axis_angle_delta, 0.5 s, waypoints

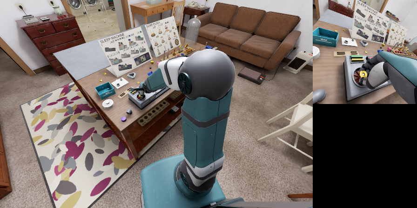R 563 133 82, 5 29 -96, 99 -16 0, 14, tips 11 33 123, 24 61 126, 5 63 125. Base. Head -13 51. Camera 15 156 652, 62 -14 -77, -23 -97 0

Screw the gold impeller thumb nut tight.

position: 0.0 -0.2 0.0; rotation: 0.64 -0.02 -0.77 4.4; gripper: 0.0; thumb: 1.2 2.8 -1.2; index: -0.3 -1.9 -0.8; middle: 0.1 -1.5 -0.7
base: 0.0 0.0 0.0
head: -0.4 -0.2
